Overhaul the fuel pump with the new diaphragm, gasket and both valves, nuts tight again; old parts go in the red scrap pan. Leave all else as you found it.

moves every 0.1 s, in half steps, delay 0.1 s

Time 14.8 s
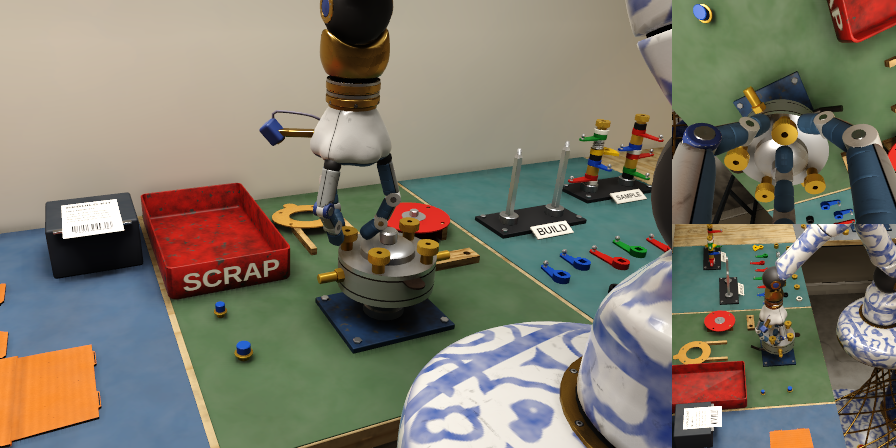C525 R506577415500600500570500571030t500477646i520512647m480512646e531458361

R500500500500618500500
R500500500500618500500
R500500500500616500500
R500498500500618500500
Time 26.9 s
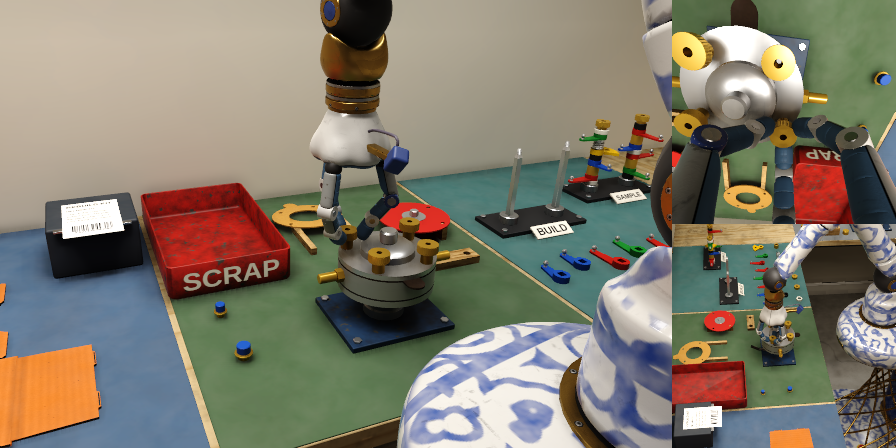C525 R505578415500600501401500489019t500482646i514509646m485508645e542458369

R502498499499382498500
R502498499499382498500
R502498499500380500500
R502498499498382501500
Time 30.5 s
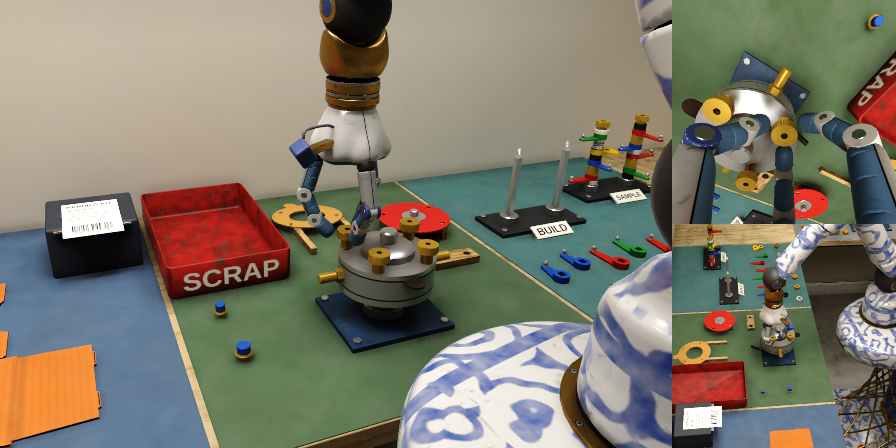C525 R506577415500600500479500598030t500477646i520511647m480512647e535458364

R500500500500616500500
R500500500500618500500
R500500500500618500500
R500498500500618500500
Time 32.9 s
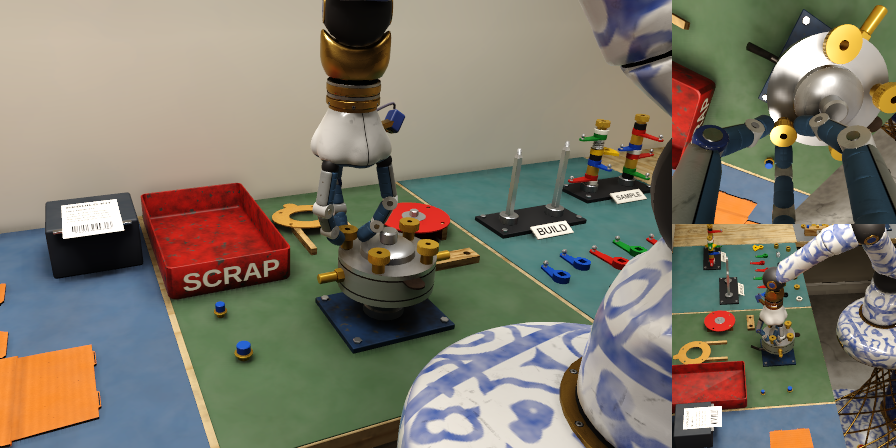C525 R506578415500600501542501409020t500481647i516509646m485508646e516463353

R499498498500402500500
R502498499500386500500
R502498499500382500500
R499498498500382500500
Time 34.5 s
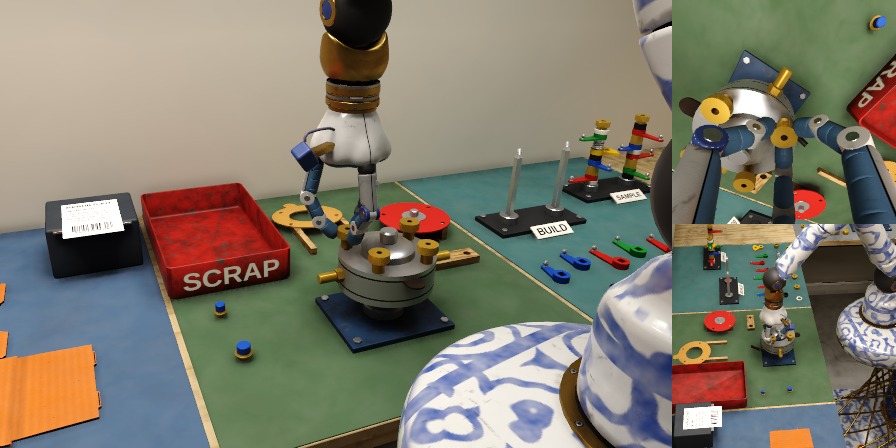C525 R505578415500600501446499584018t500483646i514509646m485508646e537458365

R501498497500382500500
R501498497499382498500
R501498497499382498500
R501498497500380500500
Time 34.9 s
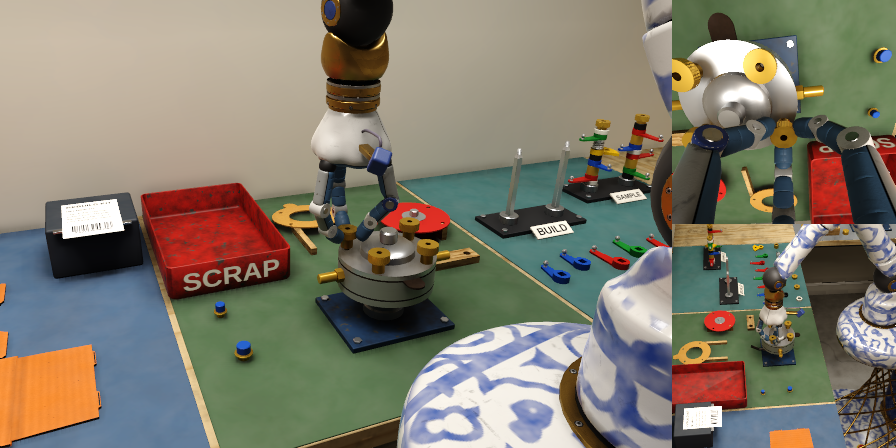C525 R505578415500600501400500500018t500483646i514509645m485508646e543458369

R501498497498382501500
R501498497500382500500
R502498499500382500500
R502496499500382500500t500513494i486489491m519492490
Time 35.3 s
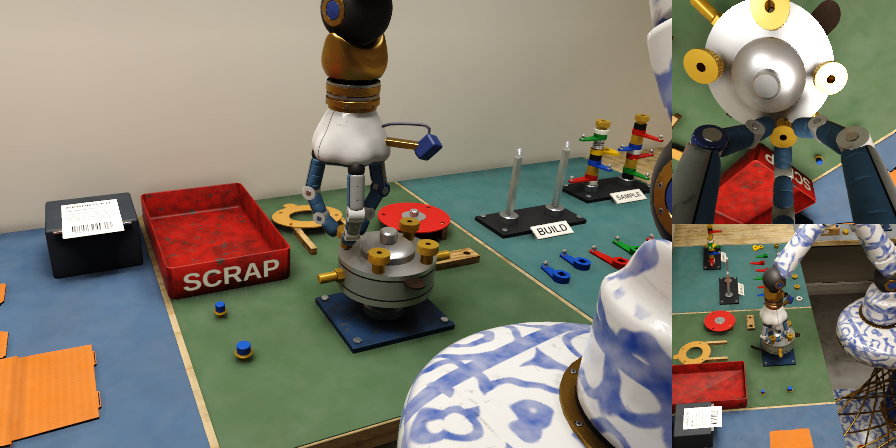C525 R505578415500600501429500430018t500482646i514509645m485508646e547459372

R500496500500382500500
R500498500500382500500
R500498500500382500500
R500496500500382500500i483491490m515490491
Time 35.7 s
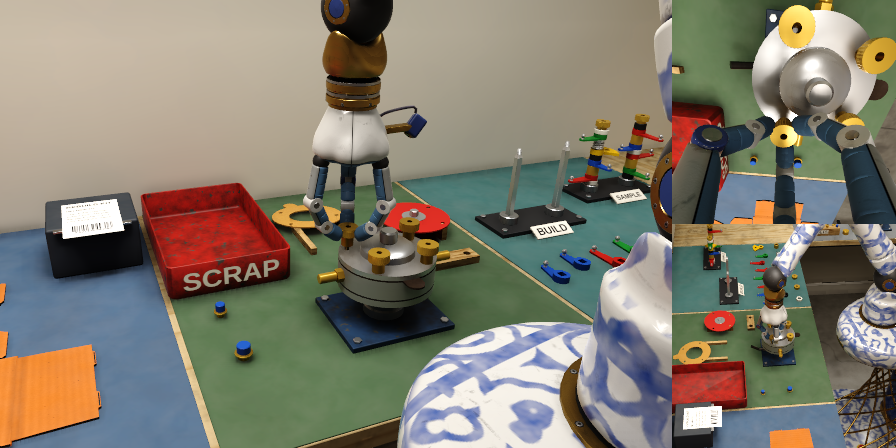C525 R505577415499600500510500401018t500482646i516508646m487509645e553460375

R502496499500390500500e539516527
R500498500500432500500
R500500500500476500500
hold
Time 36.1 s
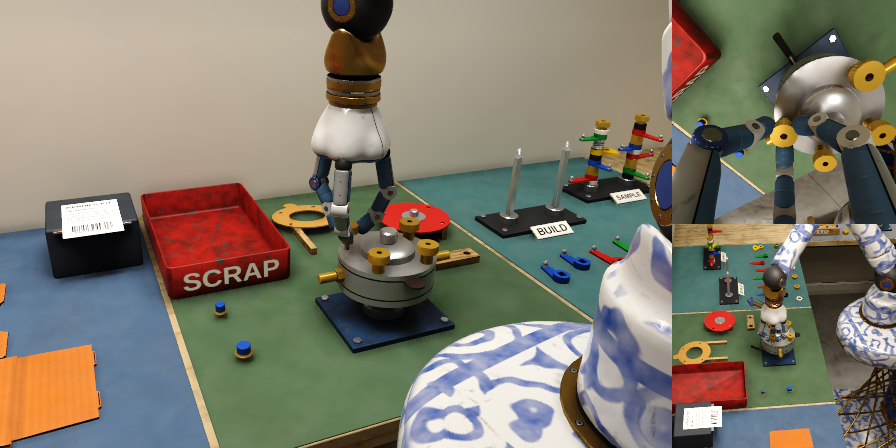C525 R505577415499600500575501434018t500482646i516508646m487508645e559463380

hold
R502468499e521498496
R500442500500504500500e537494490
R496454501500524500500i482492490m515489491e522496493
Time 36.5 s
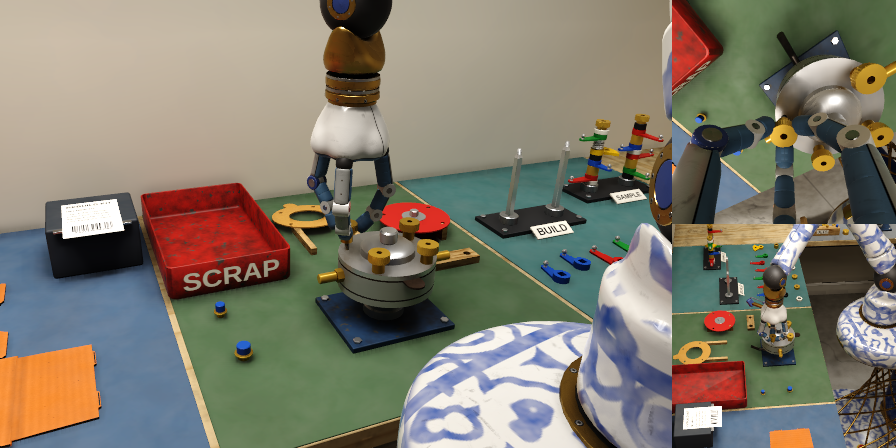C525 R505572415499600501575501434018t500482646i516508646m487508645e563462379

R488482500500548500500
R481500500500578500500
R477508498498600501500
R475514498498610501500
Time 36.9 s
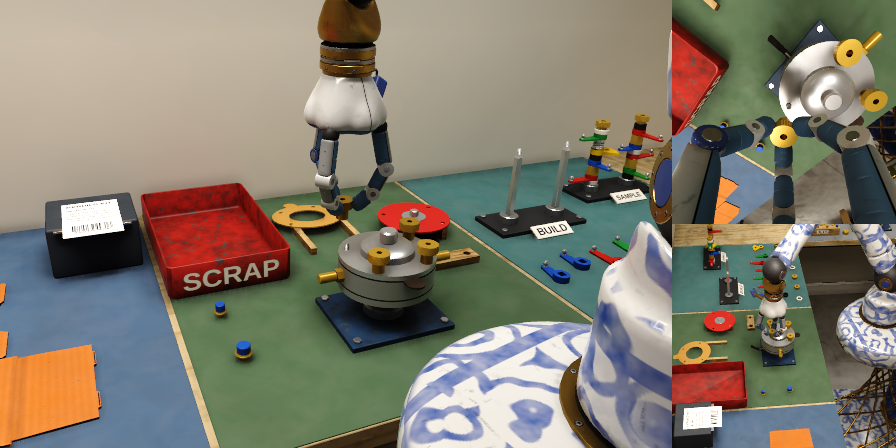C525 R502569415499600501539501408018t500482646i515509645m486508646e559461377

R471516500500612500500
R470518498502612499500
R470520498500612500500
R470522498500612500500
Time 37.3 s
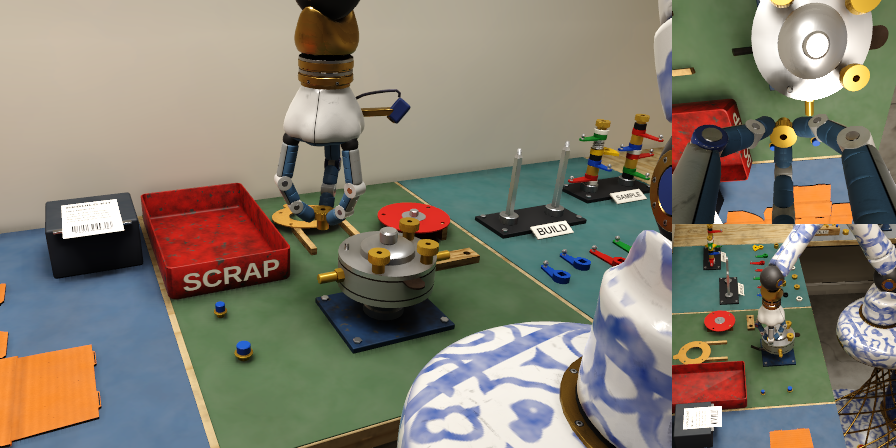C525 R496573414500600500458500409018t500482646i515509645m485508646e549461376

R471524500500614500500i484490491m516491490
R472524497500614500500
R472524497500612500500
R475524498500610500500
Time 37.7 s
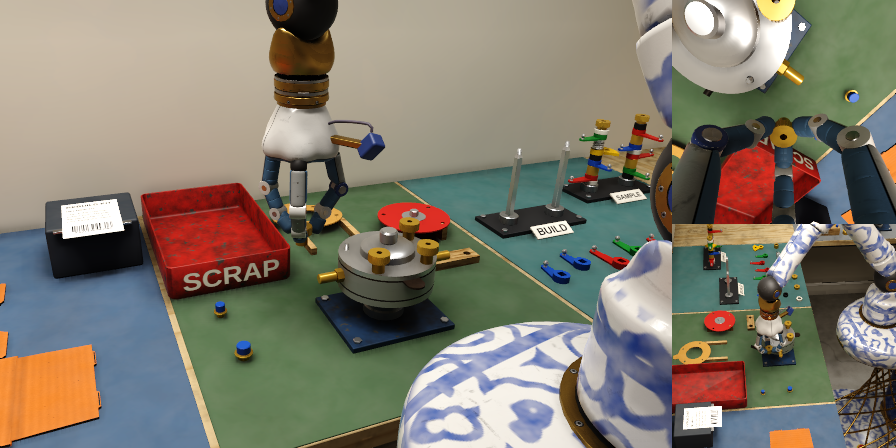C525 R491578414500600500408500462018t500482646i515508645m486508646e541463376

R476524499502612499500
R481522500502614499500
R484520498501608502500
R487518499501588502500
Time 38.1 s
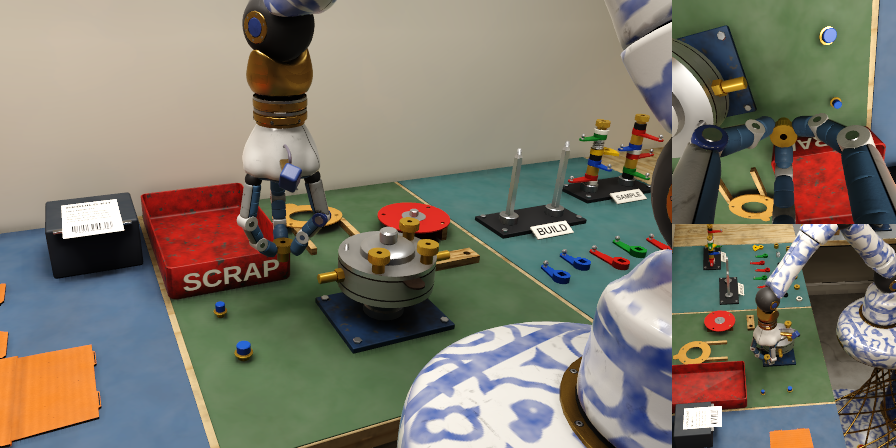C525 R485583414501600500410500543018t500482646i515508645m486508646e531465374

R493522500500564500500
R496552501500534500500
R500580500
R500574500
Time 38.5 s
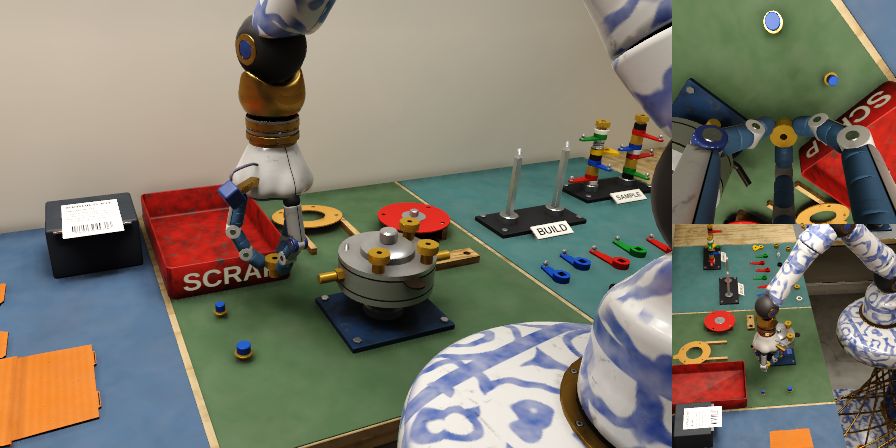C525 R483593413500600500442500582018t500482646i515508645m486508645e523471376

R502550499
R502522499
hold
hold
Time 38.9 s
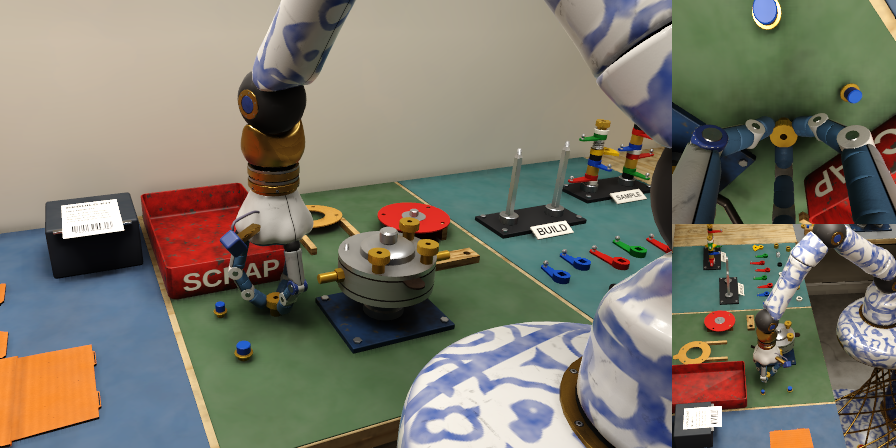C525 R484602413500600500442500581018t500482646i515508645m486508645e520475379

R500500500
hold
Rt500507497i491495496m508494496
Rt500499500i499500500m501500500
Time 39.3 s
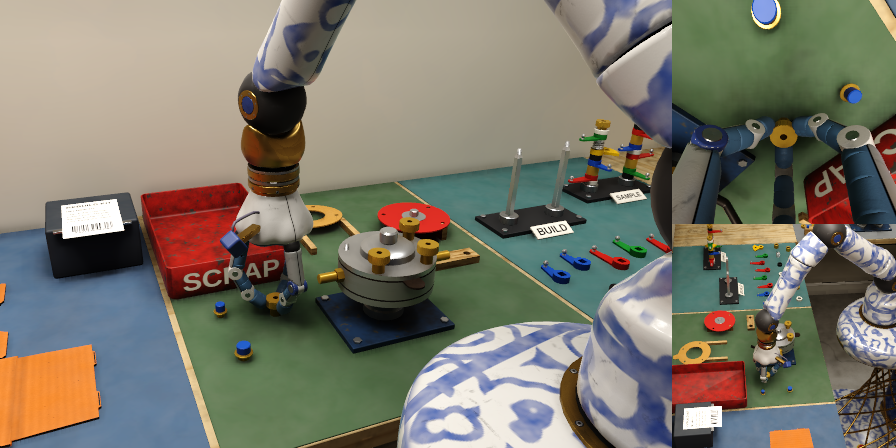C525 R484602413500600500442500581018t500482646i515508645m486508645e520475379

Ri501500500m499500500
Rt500499500i501501500m499501500
Rt500499500i502501500m499501500
Rt500498500i502501500m498501500
Rt500497500i503502500m497502500
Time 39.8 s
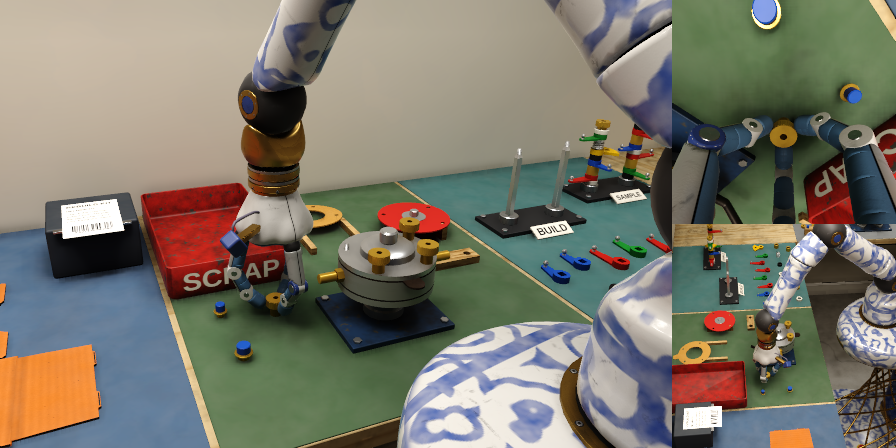C525 R484602413500600500442500581024t500479646i518510646m483509646e520475379

Ri502501500m497502500
Rt500498500i502501500m497502500
Ri501501500
R500484500t500499500m498501500
R500454500
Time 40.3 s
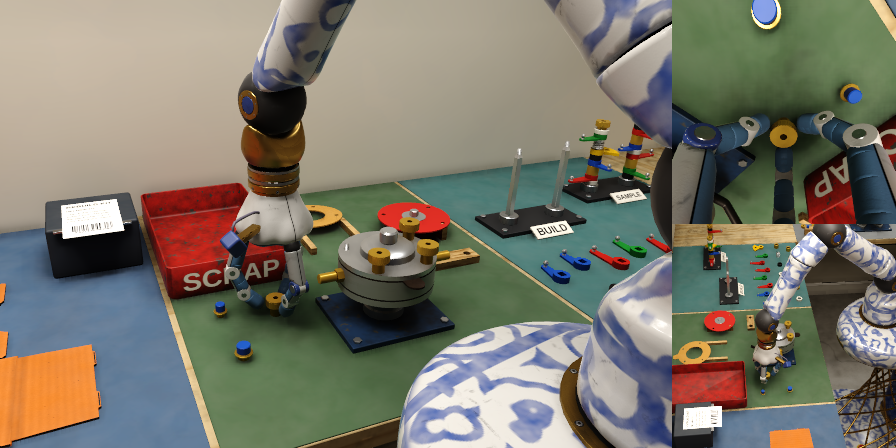C525 R484602413500600500442500581030t500476646i520511646m480511646e520475379

R500424500i501501500
R500402500
R503410498500520500500
R508438497500552500500
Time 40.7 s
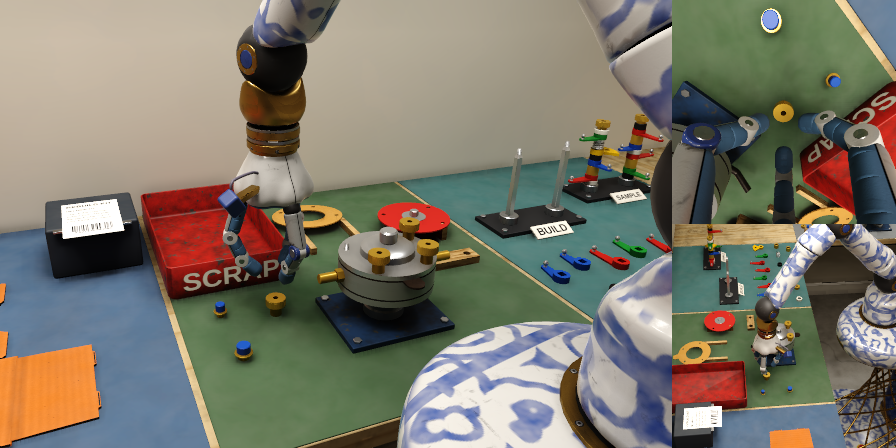C525 R484585414500600501443499582032t500476646i521512646m479512646e527465370

R515460497499582498500
R528466499499602498500
R540466495500612500500
R551468493500616500500
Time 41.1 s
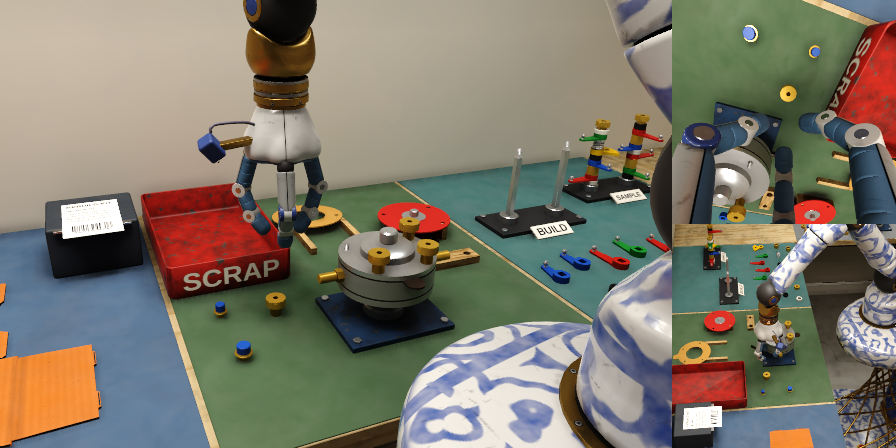C525 R488575413500600501504499600033t500476646i521512646m479512646e529460363

R557474492500616500500
R558478493500616500500
R559482492499614498500
R561486491499616498500
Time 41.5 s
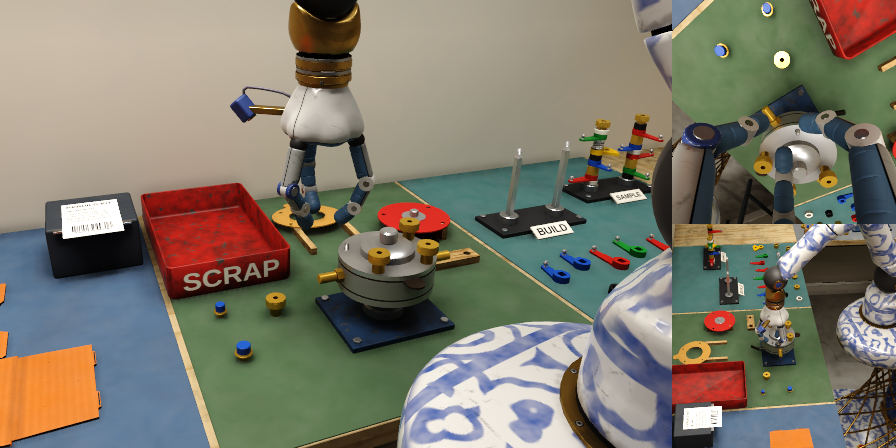C525 R499570412499600501572500570033t500476646i521512646m479512646e532456357

R561488491500616500500
R561492491500614500500
R561496491499614498500
R561498491499614498500
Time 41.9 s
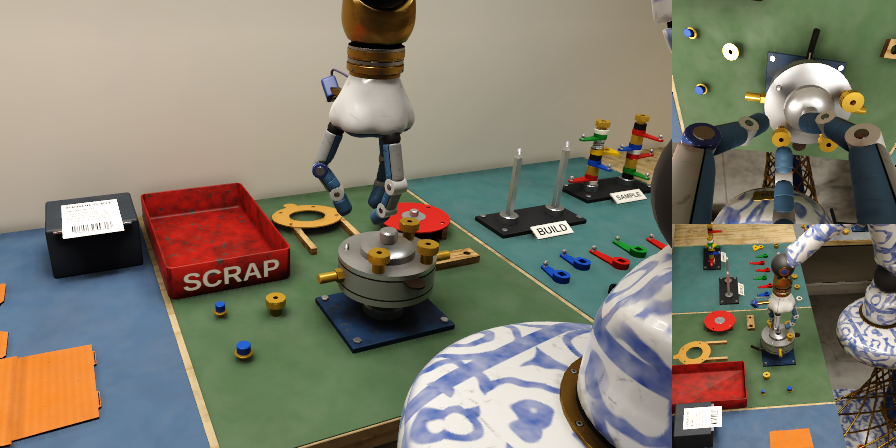C525 R514568410499600501598501479033t500476646i521512646m479512646e537452350

R558504493499614498500
R553510494499616498500
R544516495499608498500
R530524495499594498500e466510499
